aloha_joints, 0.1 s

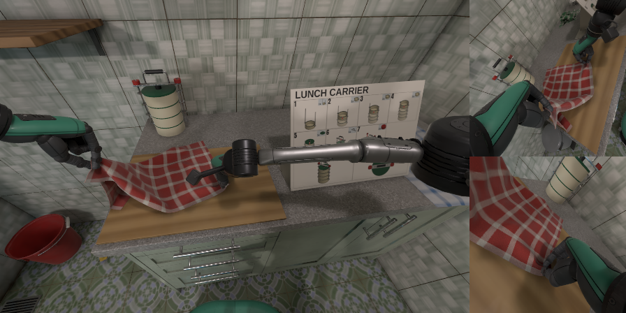R joints 88 29 -101 113 -136 63 -109, 440 41 934, 0 1 -100, 90 43 0, 0, tips 16 40 123, 17 54 124, 7 45 63, -10 43 56, -22 42 51. L joints 38 121 -31 134 118 -41 -6, 362 304 1099, -1 -2 -100, -88 48 0, 0, tips 8 -46 121, 18 -50 124, 7 -46 62, -11 -43 55, -22 -42 51. Torso joints 304. Base. Head 0 40. Camera 113 0 1364, 72 0 -69, 0 -100 0
[0.658, 2.111, -0.538, 2.339, 2.061, -0.709, -0.109, 0.00, 0.008, -0.046, 0.121, 0.018, -0.050, 0.124, 0.007, -0.046, 0.062, -0.011, -0.043, 0.055, -0.022, -0.042, 0.051, 1.534, 0.507, -1.756, 1.970, -2.367, 1.105, -1.896, 0.00, 0.016, 0.040, 0.123, 0.017, 0.054, 0.124, 0.007, 0.045, 0.063, -0.010, 0.043, 0.056, -0.022, 0.042, 0.051, 0.304, 0.000, 0.000, 0.000, 0.001, 0.699]

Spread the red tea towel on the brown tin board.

[0.656, 2.110, -0.536, 2.339, 2.060, -0.710, -0.108, 0.00, 0.016, -0.056, 0.118, 0.019, -0.039, 0.119, 0.007, -0.046, 0.062, -0.011, -0.044, 0.055, -0.022, -0.042, 0.051, 1.535, 0.510, -1.756, 1.971, -2.364, 1.104, -1.899, 0.00, 0.020, 0.073, 0.105, 0.024, 0.022, 0.105, 0.007, 0.045, 0.063, -0.010, 0.043, 0.055, -0.021, 0.042, 0.051, 0.304, 0.000, 0.000, 0.000, 0.002, 0.700]
